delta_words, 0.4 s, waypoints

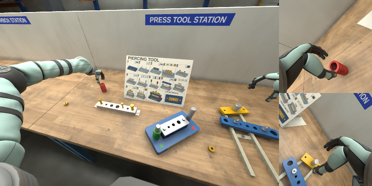R 498 294 302, 0 100 1, -2 -1 100, 64, tips 13 1 104, 20 77 105, 5 78 105. L -296 416 587, 0 100 0, -12 0 -99, 50, tips 13 -8 105, 20 -71 105, 6 -70 105. Base. Camera 517, -2 68 73, 100 3 0

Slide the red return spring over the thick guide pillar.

R right 0 open 1t500500500i500500500m500500500 L left 2 down 27 away 1 close 1t500499500i500500500m500500500 B500500500
